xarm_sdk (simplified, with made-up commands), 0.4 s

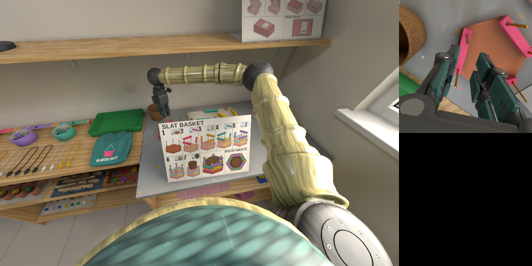R 834 -48 124, 0 0 -100, -95 -32 0, 27. Base. Head -20 47. Camera 125 -26 656, 64 -23 -73, -34 -94 0
arm.set_servo_cartesian([833.5, -48.2, 123.7, -179.9, 0.0, -71.4])
arm.set_gripper_position(207)
base.move(0.0, 0.0, 0.0)
head.move(-20.0, 47.0)

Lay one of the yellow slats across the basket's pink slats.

arm.set_servo_cartesian([822.2, -142.4, 135.7, -180.2, 0.1, -88.5])
base.move(0.1, 0.0, 0.0)
